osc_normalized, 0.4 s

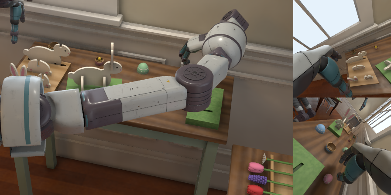R 606 -816 98, 22 -4 -97, 23 97 1, 37, tips 22 30 153, 33 86 154, 9 88 154. L 595 -128 283, 0 0 -100, -100 7 0, 119, tips 22 14 152, 30 -130 154, 6 -130 154. Base. Camera -880 -335 1170, 76 -15 -64, -14 -99 7

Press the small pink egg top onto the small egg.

[-0.045, -0.140, -0.144, 0.001, -0.007, -0.023, 0.29, 0.000, -0.020, 0.003, 0.003, 0.021, 0.002, -0.003, 0.013, 0.002, 0.000, 0.000, 0.000, 0.000, 0.000, 0.000, -1.00, 0.000, 0.000, 0.000, 0.000, 0.000, 0.000, 0.000, 0.000, 0.000, 0.000, 0.000, 0.000]
